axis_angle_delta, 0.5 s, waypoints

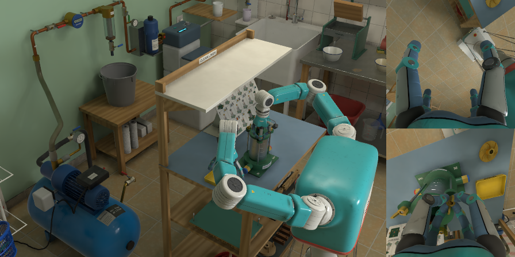R 435 -273 214, 1 0 -100, 94 35 1, 11, tips 0 -12 123, 13 0 122, 0 12 123, -12 0 122. L 417 179 312, 0 0 -100, 0 -100 0, 126, tips 0 73 123, 73 0 123, 0 -73 123, -73 0 123. Base. Camera -156 1532 1486, 39 -74 -55, -88 -47 0

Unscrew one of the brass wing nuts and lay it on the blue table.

right position: -0.3 -0.5 3.7; rotation: -0.06 0.23 -0.97 0.7; gripper: 0.0; thumb: 0.0 1.1 -0.6; index: -1.4 0.0 -0.8; middle: 0.0 -1.6 -0.9; ring: 1.4 0.0 -0.7
left position: 0.0 0.0 0.0
base: 0.0 0.0 0.0
